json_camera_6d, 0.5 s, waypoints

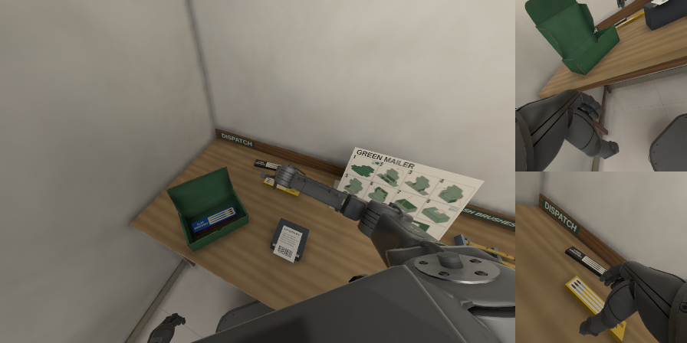R 86 40 794, -16 57 81, 27 -76 59, 71, tips 13 -2 105, 18 81 105, 4 81 106, -10 82 102, -24 81 89. L -234 492 512, 17 64 75, 10 75 -66, 50, tips 13 -8 105, 18 -71 105, 3 -70 105, -11 -71 102, -23 -73 92. Base. Head -16 49. Camera 733, 0 -66 -75
{"right": {"position": [0.086, 0.040, 0.794], "rotation": [-0.948, -0.316, 0.028, 0.271, -0.761, 0.589], "gripper": 0.071, "thumb": [0.013, -0.002, 0.105], "index": [0.018, 0.081, 0.105], "middle": [0.004, 0.081, 0.106], "ring": [-0.010, 0.082, 0.102], "little": [-0.024, 0.081, 0.089]}, "left": {"position": [-0.234, 0.492, 0.512], "rotation": [0.979, -0.191, -0.063, 0.104, 0.748, -0.655], "gripper": 0.050, "thumb": [0.013, -0.008, 0.105], "index": [0.018, -0.071, 0.105], "middle": [0.003, -0.070, 0.105], "ring": [-0.011, -0.071, 0.102], "little": [-0.023, -0.073, 0.092]}, "base": [0.000, 0.000, 0.000], "head": [-0.281, 0.849]}

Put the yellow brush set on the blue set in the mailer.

{"right": {"position": [0.122, 0.041, 0.852], "rotation": [-0.879, -0.447, 0.166, 0.461, -0.708, 0.534], "gripper": 0.070, "thumb": [0.013, -0.002, 0.105], "index": [0.018, 0.081, 0.105], "middle": [0.004, 0.081, 0.106], "ring": [-0.010, 0.082, 0.102], "little": [-0.023, 0.081, 0.090]}, "left": {"position": [-0.234, 0.492, 0.512], "rotation": [0.980, -0.191, -0.063, 0.104, 0.748, -0.655], "gripper": 0.050, "thumb": [0.012, -0.007, 0.105], "index": [0.018, -0.071, 0.105], "middle": [0.003, -0.071, 0.105], "ring": [-0.011, -0.071, 0.102], "little": [-0.023, -0.072, 0.092]}, "base": [0.000, 0.000, 0.000], "head": [-0.284, 0.849]}
